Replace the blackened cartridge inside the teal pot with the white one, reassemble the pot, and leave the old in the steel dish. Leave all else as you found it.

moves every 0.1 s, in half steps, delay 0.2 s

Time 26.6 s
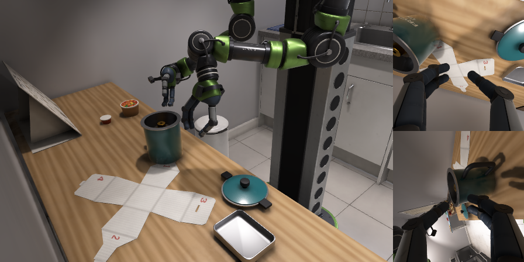C531 R465610504492535406502594534034t500474645i512525647m488525646e542561551 L491608445468594486561509422034t500526645i512475646m488475646e584560463

L458482541491576475500
L458486539493576477500
L458486539497576477500
L458488541499576478500
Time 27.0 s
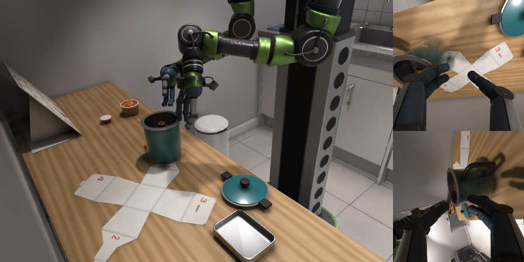C531 R465610504492535406503594534034t500474645i512525647m488525646e542561551 L483605453479598493520497402034t500526645i512475646m488475646e577558465

L460490541501576480500
L458492541501576482500
L460494541502576484500
L458494541502576486500
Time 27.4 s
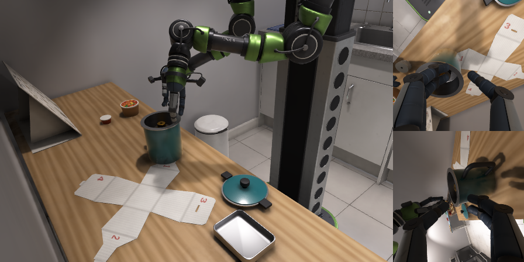C531 R465610504492534406503594534034t500474645i512525647m488525646e542561551 L475604460491600500474498404034t500526645i512475646m488475646e571556466

L460496541504576486500
L458498541504574488500
L460500539504572488500
L467510532503566490500
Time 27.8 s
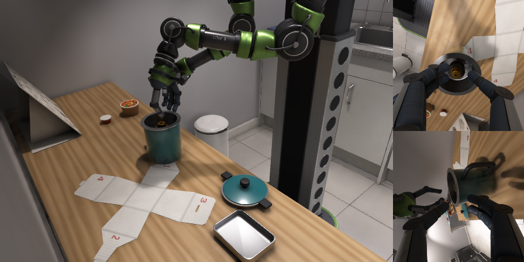C531 R465610504492534406503594534034t500474645i512525647m488525646e542561551 L468603467501600504433504426034t500526645i512475646m488475646e564554467

L477518523503556492500
L490524513503540496500
L497524506502526498500
L502518500
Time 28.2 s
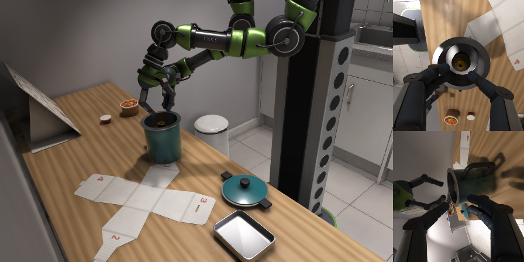C531 R465610504492534406503594534034t500474645i512525647m488525646e542561551 L463606472508600503412509454034t500526645i512475646m488475646e559552468

hold
hold
hold
R502504488 L505508497
